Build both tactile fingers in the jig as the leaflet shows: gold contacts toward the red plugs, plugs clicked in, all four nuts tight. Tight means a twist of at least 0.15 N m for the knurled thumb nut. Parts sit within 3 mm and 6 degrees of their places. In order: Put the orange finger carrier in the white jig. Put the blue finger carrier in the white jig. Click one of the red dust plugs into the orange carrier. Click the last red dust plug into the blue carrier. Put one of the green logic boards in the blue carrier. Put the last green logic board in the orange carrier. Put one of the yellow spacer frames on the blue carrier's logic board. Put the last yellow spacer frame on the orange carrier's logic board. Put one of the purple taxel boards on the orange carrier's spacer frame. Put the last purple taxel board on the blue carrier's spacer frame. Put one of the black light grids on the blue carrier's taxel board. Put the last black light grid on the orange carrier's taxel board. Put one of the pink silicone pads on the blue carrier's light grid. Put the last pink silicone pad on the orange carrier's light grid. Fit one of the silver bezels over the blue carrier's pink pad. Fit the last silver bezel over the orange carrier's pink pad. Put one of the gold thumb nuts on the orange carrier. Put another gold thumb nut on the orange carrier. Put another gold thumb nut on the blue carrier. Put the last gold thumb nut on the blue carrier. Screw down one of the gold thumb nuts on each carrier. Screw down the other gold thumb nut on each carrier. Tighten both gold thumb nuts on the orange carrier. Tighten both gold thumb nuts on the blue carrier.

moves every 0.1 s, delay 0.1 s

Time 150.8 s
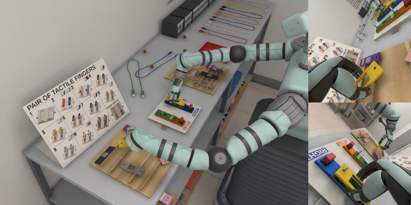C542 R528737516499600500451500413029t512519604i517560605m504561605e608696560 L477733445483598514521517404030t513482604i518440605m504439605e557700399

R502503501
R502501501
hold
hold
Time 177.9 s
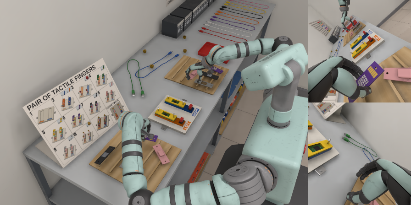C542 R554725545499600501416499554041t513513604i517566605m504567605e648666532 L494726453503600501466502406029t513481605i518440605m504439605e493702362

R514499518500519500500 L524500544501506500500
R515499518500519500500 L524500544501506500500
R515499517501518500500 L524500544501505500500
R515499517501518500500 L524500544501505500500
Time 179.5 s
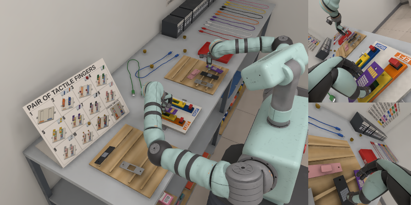C542 R579727579500600502514498599041t513513604i517566605m504567605e647668532 L516730493504600500449502414029t513481604i518440605m503439605e507698403

R514500517501519500500
R514500517501518500500
R514501518501518500500
R513503517500518500500
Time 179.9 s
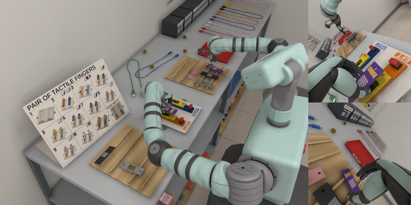C542 R585728588500600502541498591041t513513604i517566605m504567605e643672534 L516730493504600500449502414029t513481604i518440605m503439605e506698402

R512508514500518499500
R510511511501517499500
R507511507501514500500
R503509502501510500500
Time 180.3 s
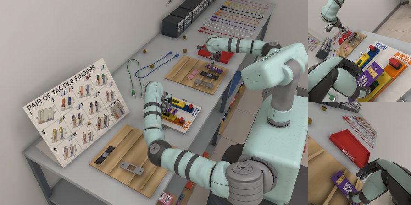C542 R590733593501600501563498578041t513513604i517566605m504567605e638678535 L516730493504600500449502414029t513481604i518440605m503439605e506698402

R501504499501505500500
hold
hold
hold
hold
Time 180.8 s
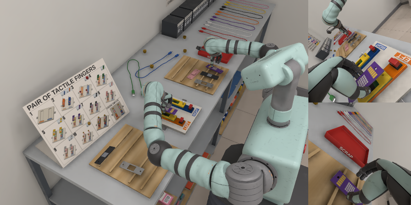C542 R590734593502600502566497575041t513513604i517566605m504567605e637679535 L515730493504600500449502414029t513481604i518440605m503439605e506698402

hold
L500498498
R500498498
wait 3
R500504498 L500501498500500502500
R501510497 L501503497500499503500
R501512497 L501503497
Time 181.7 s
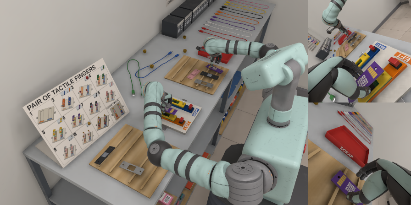C542 R590736593501600502566498575041t513513604i517566605m504567605e637680535 L515730493502600500449501414029t513481604i518440605m503439605e506699402

R502511497 L501502498
R502508498 L501500499
R501505499 L501499500
L501499498
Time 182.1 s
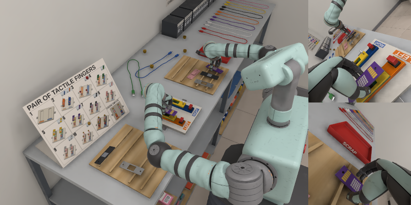C542 R590741593502600502566498575041t513513604i517566605m504567605e637682535 L516732493502600500450501414029t512481604i518440605m503439605e506699402

hold
L500498497
L499498497
L499498498
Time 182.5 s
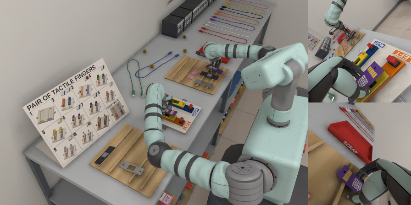C542 R590742593502600502566498575041t513513604i517566605m504567605e637682535 L515732492502600500450501414029t513481604i518439605m503439605e506699401

L500499500
hold
L501499498
hold
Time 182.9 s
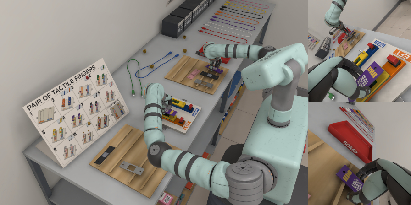C542 R590742593502600502566498575041t513513604i517566605m504567605e637682535 L515732493502600500450501414029t513481604i518439605m503439605e506699402

L501499498
hold
hold
Rt500503500i500497500m500497500 L500500498501500501500
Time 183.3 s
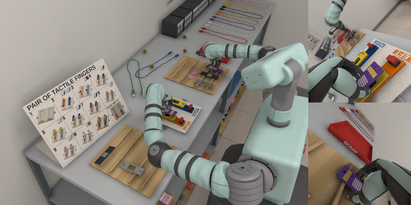C542 R590742593502600502566498575041t513513604i517566605m504567605e637682535 L516732493502600500450501414029t513481604i518439605m503439605e506699402

R501498499t500508500i500492500m500492500 L500502498
Rt500511500i500489500m500488500 L501503498
Rt500504500i500497500m500499500 L501502499
Rt501509498i500496499m500500499 L501501499
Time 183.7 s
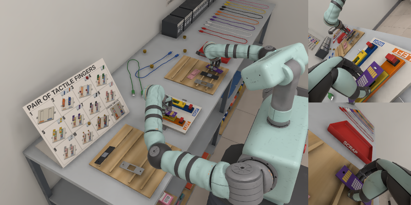C542 R590742593502600502566497575031t513517605i517560606m504560606e637682535 L515734493501600501450501414029t513481604i518439605m503439605e507701401

Rt501515496i500493498m500499498 L500500499
Rm500496498
Rt501514496i500488497m500493498 L500499498
R500497498t501514497
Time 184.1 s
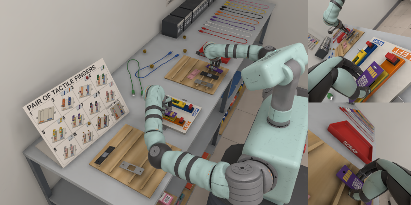C542 R590742593501600502566498575029t513519604i518561606m504562605e637682535 L515734493501600501450501414029t513481604i518439605m503439605e507701401

R500495498m500494499 L502499498
R501490498i499490498 L501499498
R501486499 L500499497
R501481499
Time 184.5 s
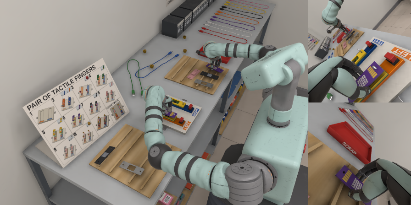C542 R590739593502600502566497575029t513519604i517560605m503561605e637681535 L515735492501600501450501414029t513481604i518439605m503439605e507701401

R500478498 L500499499
R500485498
hold
hold
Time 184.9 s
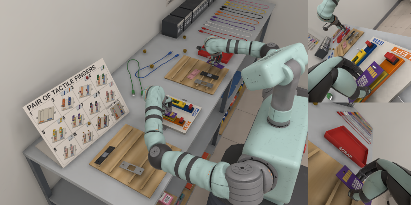C542 R590734593501600502566498575029t513519604i517560605m503561605e638678535 L515735493501600501450501414029t513481604i518439605m503439605e507701401

hold
L501500498
L501502498
L500504498501500501500
L500504498
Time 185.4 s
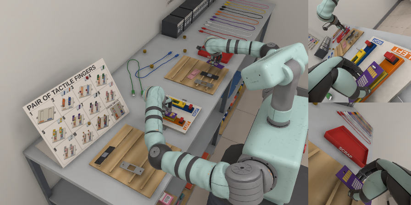C542 R590734593502600502566498575029t513519604i517560605m503561605e638678535 L515736493501600501450501414029t513481604i518439605m503439605e507702401

L501502498
L501501498
hold
hold
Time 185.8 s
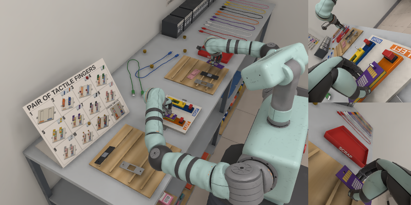C542 R590734593502600502566498575029t513519604i517560605m503561605e638678535 L515738493500600502450501414029t513481604i518439605m503439605e507703401

hold
R500493498500497500500 Lt501493499i500505499m501503500
R499489497500492500500 L500499498t500499500i500500501m500501500
R497487494500487500500 Lt500501500i500499500m500499500
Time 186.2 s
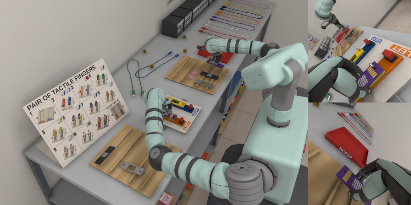C542 R590732593501600502562498579029t513519604i517560605m503561605e639677535 L515738493500600502450501414030t513481605i518438606m503438606e507703401

R494486490500484500500 Lt500502500i500499500m500498500
R491489486500483500500 Lt500502500i500498500m500498500
R490493484500482500500 L500497498t500503500i500497500m500497500
R489496484500482501500 L500489498t500505500i500495500m500496500
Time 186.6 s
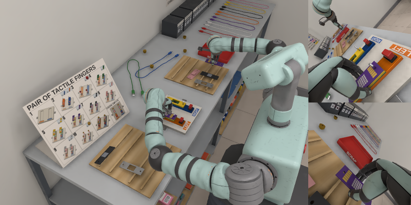C542 R586728588501600503539497592029t513519604i517560605m503561605e644672534 L515738492500600501450501414035t513483605i518436606m503436606e507703401

R489497484499482501500 L499479496500499500500i500497500
R489498483499482500500 L493475484500496500500m500499500
R489498483500482500500 L486477470500493500500
R489497483500482500500 L481485459500492500500
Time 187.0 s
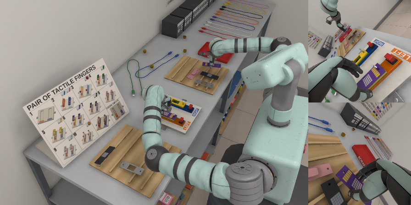C542 R581728581500600502513498599029t513519604i517560605m503561605e647668532 L512729486499600502455501411042t512487605i518433606m503433606e502700394

R489497483500482500500 L478492454500492499500m501500500
R489498483500482501500 L477495453500492499500
R489498484499482501500 L477496453499492500500
R489498484499482500500 L477496453499492500500
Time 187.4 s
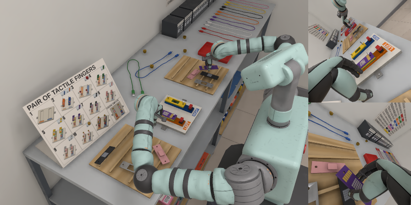C542 R575728574500600502485498599029t513519604i517560605m503561605e650664531 L502726466499600502467502406042t513488605i518433606m504433606e494701374

R489498484500482500500 L477497453499492499500e496502457
R489498484500482501500 L476497453499492499500
R489498484500482501500 L476496453499492499500
R490498484500482500500 L476496453499492499500
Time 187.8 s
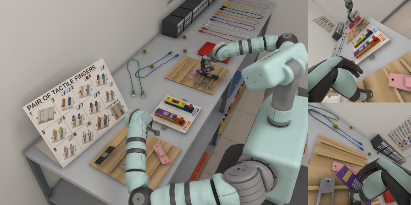C542 R570728568499600502458498591029t513519604i517560605m503561605e651662530 L491725446500600501479501402042t513488605i518433606m504433606e493700354

R489498484499482500500 L476497453499492500500
R489498483499482500500 L477497453499492500500
R489498483500481501500 L477496453500492500500
R489498484500482501500 L477496454500492500500
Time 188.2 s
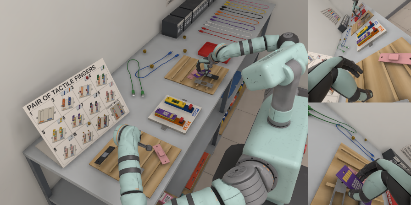C542 R565728561498600501434498575029t513519604i517560605m503561605e651661529 L480724426499600501491501400042t513488605i518433606m504433606e495697334

R489498484500482500500 L479496456499493499500e511494468
R489498484499482500500 L483497465499494499500
R489499484499482500500 L488498476499496500500
R489499485500482500500 L494498488
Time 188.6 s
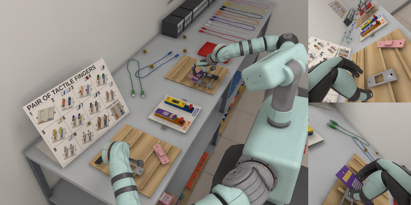C542 R560728554499600500416499554029t513519604i517560605m503561605e650663530 L472723411500600501500501400042t513488605i518433606m504433606e500694323

R489499485500482500500
R489498484499482501500
R490498484500482501500 L501499499500499500500
R490499484500482500500
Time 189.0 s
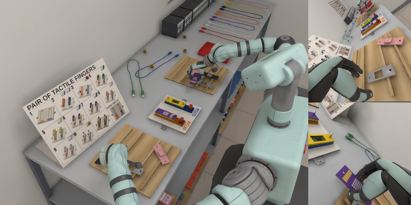C542 R554728547498600500404498529029t513519604i517560605m503561605e649667531 L472723410500600500501500400042t513488605i518433606m504433606e500694322

R489498484500481500500
R488498484500481500500
R489499484500482500500
R489498484500482500500
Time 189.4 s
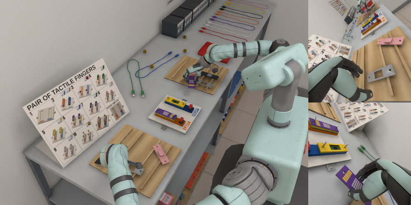C542 R549728541499600500400499501029t513519604i517560605m503561605e645673533 L472723410500600500501500400042t513488605i518433606m504433606e500694322

R489498484499482500500
R489498484499482500500
R490499484500482500500
R489499484500482500500
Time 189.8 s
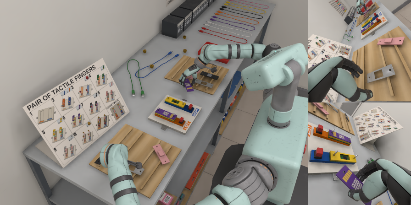C542 R544728534499600499404499473029t513519604i517560605m503561605e639681535 L472723410500600500501500400042t513488605i518433606m504433606e500694322

R489498484500482500500
R489498484500482500500
R489498484500482500500
R489499484500482500500
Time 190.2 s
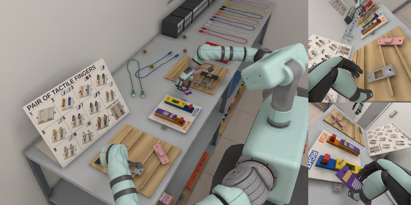C542 R538728527500600498415499448029t513519604i517560605m503561605e630687536 L472723410500600500501500400042t513488605i518433606m504433606e500694322

R489499484500482500500
R489498484500482500500
R489498485500482500500
R490499485500483500500
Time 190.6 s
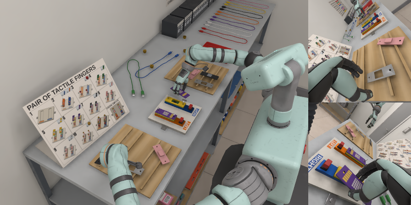C542 R533728521500600498433499426029t513519604i517560605m503561605e619691535 L472723410500600500501500400042t513488605i518433606m504433606e500694322

R490499485500484500500
R492500488501487500500
R495501492501490500500
R499500496
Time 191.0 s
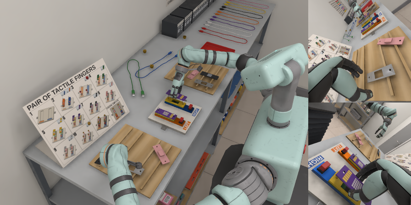C542 R529729516501600499449499414029t513519604i517560605m503561605e610693534 L472723410500600500501500400042t513488605i518433606m504433606e500694322

L501498500
R501498500500500501500
hold
hold
